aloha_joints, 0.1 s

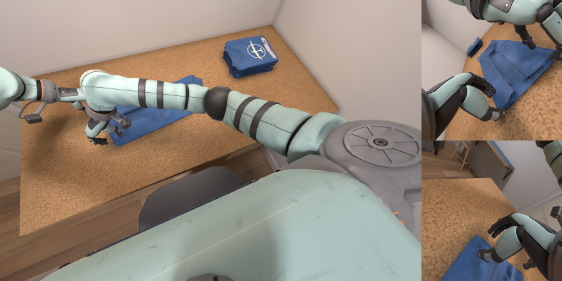R joints 70 0 -53 73 89 -85 -2, 411 195 837, 0 -5 -100, -14 99 -5, 37, tips 13 14 104, 17 64 105, 3 64 105. L joints 63 63 -61 82 136 -66 -48, 543 220 835, 1 -8 -100, -14 99 -8, 35, tips 13 -16 105, 18 -63 105, 4 -63 105. Torso joints 209. Base. Camera 136 -23 1304, 29 -19 -94, -38 -92 7
[1.107, 1.091, -1.067, 1.423, 2.371, -1.147, -0.833, 0.43, 0.013, -0.016, 0.105, 0.018, -0.063, 0.105, 0.004, -0.063, 0.105, 1.216, 0.004, -0.921, 1.280, 1.549, -1.481, -0.027, 0.46, 0.013, 0.014, 0.104, 0.017, 0.064, 0.105, 0.003, 0.064, 0.105, 0.209, 0.000, 0.000, 0.000]

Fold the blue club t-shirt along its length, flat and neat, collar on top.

[1.094, 1.080, -1.065, 1.411, 2.363, -1.140, -0.847, 0.43, 0.013, -0.015, 0.105, 0.018, -0.063, 0.105, 0.004, -0.063, 0.105, 1.202, 0.002, -0.928, 1.273, 1.535, -1.467, -0.043, 0.46, 0.013, 0.014, 0.104, 0.017, 0.065, 0.105, 0.003, 0.064, 0.105, 0.209, 0.000, 0.000, 0.000]
